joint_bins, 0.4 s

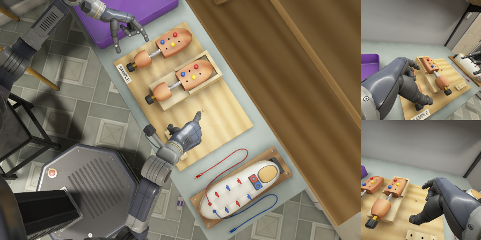R joints 26 29 -48 106 15 -72 49, 548 -52 174, 21 47 -86, 98 -17 15, 57, tips 16 0 125, 15 100 125, 6 44 75, -10 40 66, -22 38 60. L joints 59 49 -50 68 95 -78 -4, 550 261 171, -14 -80 -58, -98 18 -1, 59, tips 15 4 125, 15 -97 125, 6 -44 74, -10 -40 66, -21 -39 60. Torso joints 573. Base. Camera 421 -196 1329, 10 13 -99, 83 -56 1

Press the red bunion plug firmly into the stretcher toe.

128 128 128 128 128 128 128 191 127 126 128 128 128 128 128 128 128 128 128 128 128 128 128 128 128 128 128 128 128 128 157 128 128 128 128 128 128 128 128 128 128 128 128 128 128 128 128 128 128 128
